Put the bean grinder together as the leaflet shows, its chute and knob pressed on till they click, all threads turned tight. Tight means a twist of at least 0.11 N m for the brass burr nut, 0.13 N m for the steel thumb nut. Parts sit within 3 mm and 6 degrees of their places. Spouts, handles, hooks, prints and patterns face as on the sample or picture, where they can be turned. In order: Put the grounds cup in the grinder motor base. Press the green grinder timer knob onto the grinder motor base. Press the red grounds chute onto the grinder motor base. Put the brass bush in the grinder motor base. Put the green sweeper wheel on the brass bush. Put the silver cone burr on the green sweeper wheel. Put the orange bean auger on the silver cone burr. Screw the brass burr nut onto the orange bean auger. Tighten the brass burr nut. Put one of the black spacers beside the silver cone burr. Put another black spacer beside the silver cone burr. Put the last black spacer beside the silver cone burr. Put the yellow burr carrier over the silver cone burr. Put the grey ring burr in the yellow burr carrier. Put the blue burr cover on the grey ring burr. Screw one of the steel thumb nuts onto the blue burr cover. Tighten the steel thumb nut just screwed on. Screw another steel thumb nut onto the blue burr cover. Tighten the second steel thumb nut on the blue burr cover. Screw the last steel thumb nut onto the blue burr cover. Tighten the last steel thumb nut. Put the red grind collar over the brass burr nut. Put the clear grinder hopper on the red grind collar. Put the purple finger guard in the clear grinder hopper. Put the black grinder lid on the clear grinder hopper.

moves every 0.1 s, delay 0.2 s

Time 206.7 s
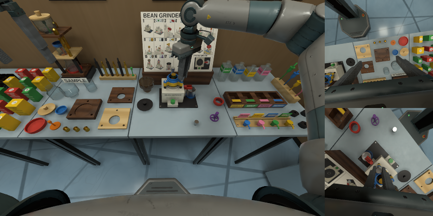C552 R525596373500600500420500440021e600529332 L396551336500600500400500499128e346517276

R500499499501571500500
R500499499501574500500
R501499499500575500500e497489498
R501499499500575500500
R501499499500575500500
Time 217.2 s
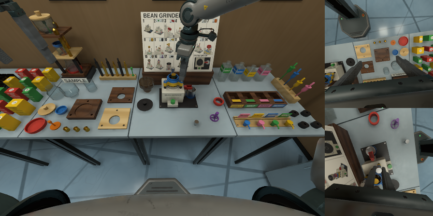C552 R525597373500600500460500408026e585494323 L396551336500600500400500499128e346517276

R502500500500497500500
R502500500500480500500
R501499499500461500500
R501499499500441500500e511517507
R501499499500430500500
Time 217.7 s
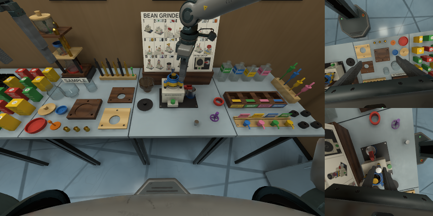C552 R525597373500600500466500406028e585495323 L396551336500600500400500499128e346517276

R501500499500424500500
R501499499500422500500
R501499499500421501500
R501499499500421501500e511523507
R501499499500420501500
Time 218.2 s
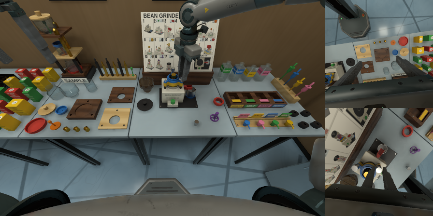C552 R525597373501600500554500416028e591503326 L396551336500600500400500499128e346517276

R502499499500420500500
R501499499500420500500
R501500499500421500500e506519506
R501500499500421500500
R501499499500421500500
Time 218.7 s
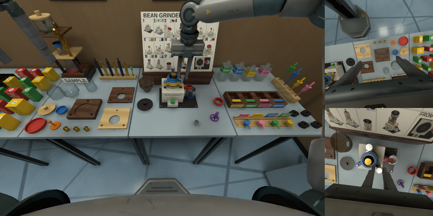C552 R525596373500600500598500522028e596513329 L396551336500600500400500499128e346516276

R501500499500422500500
R501499499500423500500e503515504
R501500499500423500500
R501499499500424500500
R501499499500424500500
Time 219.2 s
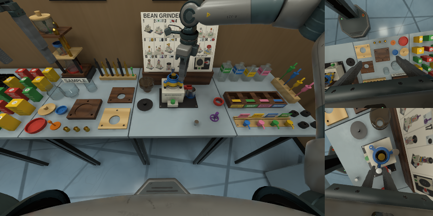C552 R525597373501600500536500593028e597518330 L396551336500600500400500499128e346517276

R502499499500424500500e503514503
R501499499500424500500
R501500498500424500500
R500499498499424500500e500512503
R501500499500424500500
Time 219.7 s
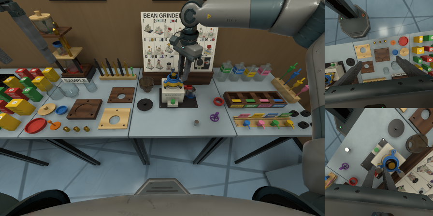C552 R525597373500600500436500577028e599523331 L396551336500600500400500499128e346517276

R501499499500424500500
R501499499500425500500
R501499499500430500500e498509503
R501499499500442500500
R501499499500458500488
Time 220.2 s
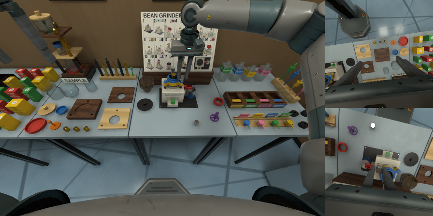C552 R525597373500600500404500473028e600529332 L396551336500600500400500499128e346517276

R501500499500475500500
hold
hold
R501499498500508500500
R501500498500527500493
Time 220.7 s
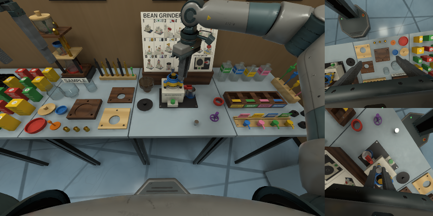C552 R525597374500600500426500432021e600530332 L396551336500600500400500499128e346517276

R501500498500547500504
R501500498500562500500e498492499
R501500498500570500500
R501500498500574500500
R501500498500575500500
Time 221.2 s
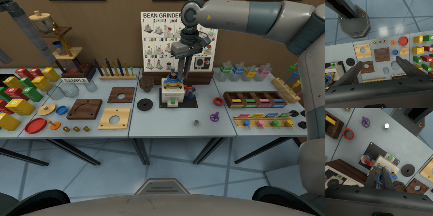C552 R525597373500600500406500466021e600529332 L396551336500600500400500499128e346517276

R500500498500576500500e496489499
R500500498500576500500
R500500498500576500500
R500500498500575500500e495487498
R500500498500575500500
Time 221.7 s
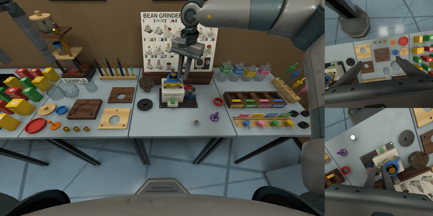C552 R525597373500600500423500564021e599524331 L396551336500600500400500499128e346517276

R500500498500576500500
R500500498500577500500
R500500499500578500500e493486498
R500500499500579500500
R500500499500579500500
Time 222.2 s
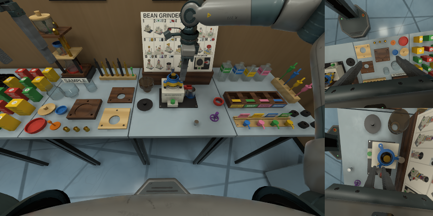C552 R525597373500600500517500598021e598519330 L396551336500600500400500499128e346517276

R500500499500579500500
R500500499500579500500e491483497
R500500499500579500500
R500500499500580500500
R500500499500580500500
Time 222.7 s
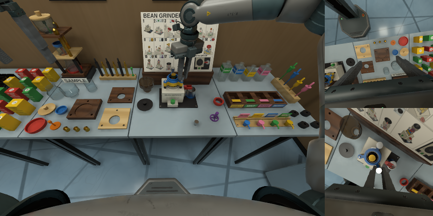C552 R525597374500600500595500530021e596513329 L396551336500600500400500499128e346517276

R500500499500580500500e488481495
R500500499500579500500
R500500499500579500500
R500500499500579500500
R500500499500578500500
